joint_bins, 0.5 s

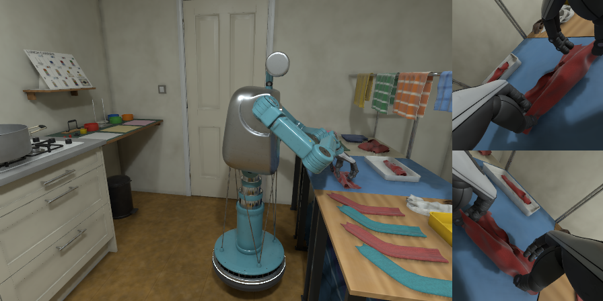R joints 58 28 -73 111 22 -85 69, 487 -72 830, -1 0 -100, 100 9 -1, 41, tips 15 20 124, 21 75 125, 4 76 125. L joints 51 29 -70 110 17 -83 68, 479 88 800, -2 0 -100, -100 5 2, 0, tips 15 -37 124, 22 -52 125, 4 -49 125. Torso joints 280. Base. Camera 102 -1347 1322, -18 94 -29, 98 18 0

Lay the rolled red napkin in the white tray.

125 128 127 125 125 132 128 113 128 128 128 128 127 128 128 127 128 128 128 128 128 128 128 128 0 128 128 128 128 128 128 128 128 128 128 128 128 128
